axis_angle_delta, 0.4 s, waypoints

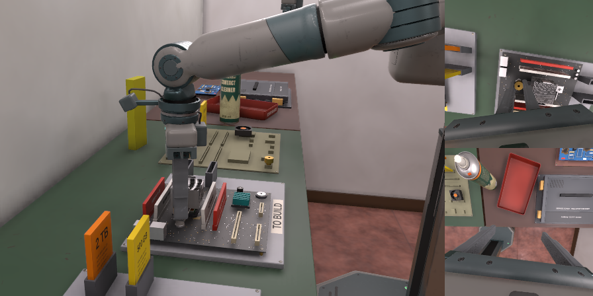R 474 -296 270, 0 0 -100, 0 -100 0, 128. L 517 694 53, -1 0 -100, 42 -91 0, 21. Base. Camera 265 1342 411, 25 -91 -33, -96 -27 3

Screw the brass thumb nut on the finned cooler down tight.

right position: 0.0 0.0 0.0; rotation: 0.87 0.48 -0.02 0.1
left position: 0.0 0.0 0.0; rotation: -0.09 0.12 -0.99 0.5; gripper: 3.6
base: 0.0 0.0 0.0
